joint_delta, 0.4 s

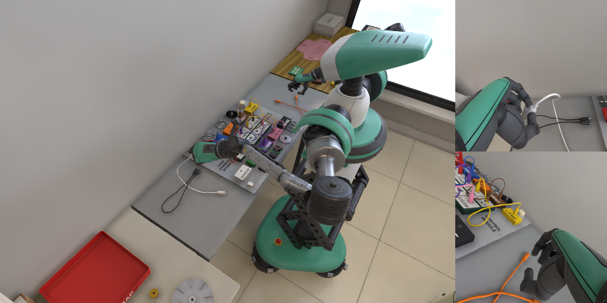R joints 36 110 -76 119 15 12 68, 351 -391 916, 18 18 -97, 90 37 24, 14, tips 17 27 106, 17 67 108, 7 44 74, -10 40 66, -22 39 59. L joints 64 123 -64 140 57 -39 77, 386 412 1100, 32 -13 -94, -85 -47 -23, 2, tips 17 -34 106, 19 -57 108, 6 -45 63, -10 -43 56, -22 -42 51. Torso joints 318. Base. Camera -98 951 1942, 37 -55 -75, -83 -56 0

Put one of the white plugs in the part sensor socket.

R450501544474437388465501t500500500i500500500m500500499r500500500l501500500 L535539596488530543416498t502491495i501509495m500500500r500501501l500500500 B500500500
